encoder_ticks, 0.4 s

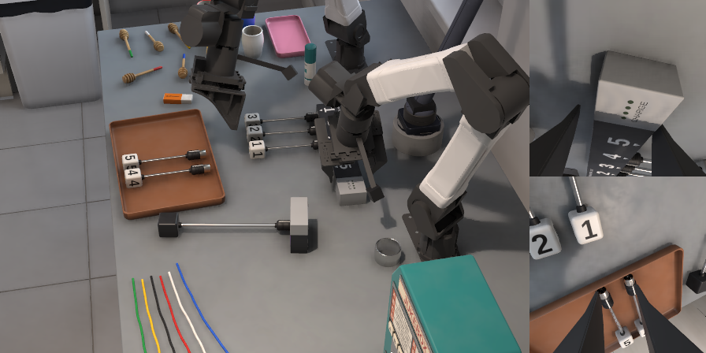R joints 36 16 96 44 84 40, 365 -24 90, 27 32 -91, 1 94 34, 34. L joints 56 -19 143 36 74 -35, 165 103 24, -5 -43 -90, 100 -7 -2, 70. Camera 532 1309 1115, -13 -74 -66, -98 18 -2
2455,2227,3144,2547,3004,2506,34,2686,1837,3673,2455,2890,1651,70

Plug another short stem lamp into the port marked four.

2424,2439,2872,2600,2989,2456,34,2657,1803,3698,2477,2874,1612,70
